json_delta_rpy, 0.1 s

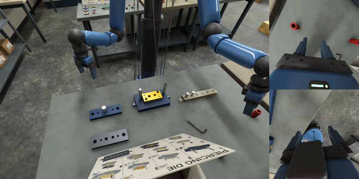R 428 -416 117, 6 -4 -100, -50 -87 0, 94. L 675 399 121, 21 23 -95, 65 -76 -4, 48. Base. Camera 989 -113 645, -64 -3 -77, -2 100 -3

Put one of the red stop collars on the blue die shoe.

{"left": {"position": {"x": -6.5, "y": 23.2, "z": -3.1}, "rotation": {"roll": 0.3, "pitch": -1.1, "yaw": 1.7}}}
